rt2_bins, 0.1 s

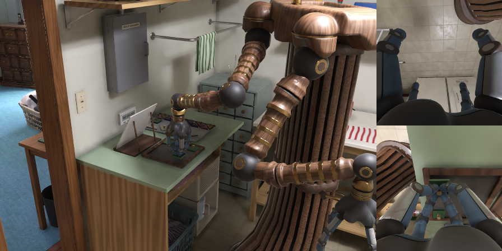R 472 -259 69, 0 0 -100, 5 -100 0, 9, tips 0 -15 178, 14 0 179, 0 14 178, -14 0 179. L 80 623 136, 0 0 -100, 0 -100 0, 195, tips 0 110 179, 110 0 179, 0 -110 179, -110 0 179. Base. Camera 823 1430 959, -21 -89 -39, -97 23 1

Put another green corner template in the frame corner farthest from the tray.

0 128 129 123 128 128 128 255 128 128 128 128 128 128 128 128 128 128 128 128 128 128 128 128 128 128 0 128 128 128 128 128 128 128 128 128 128 128 128 128 128 128
